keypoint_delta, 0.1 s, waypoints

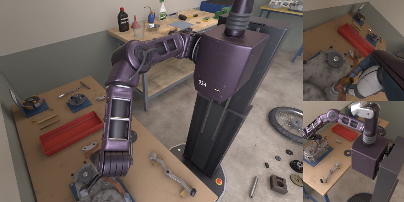R -168 519 238, -3 100 -4, -65 1 76, 5, tips 12 27 105, 13 53 106, 5 36 62, -8 34 56, -18 33 50. Base. Camera 1490, -1 66 75, 100 1 0

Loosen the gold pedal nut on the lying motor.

R497500502505500510501499487t501515495i502484494m500500498r500500498l501500498 B501500500
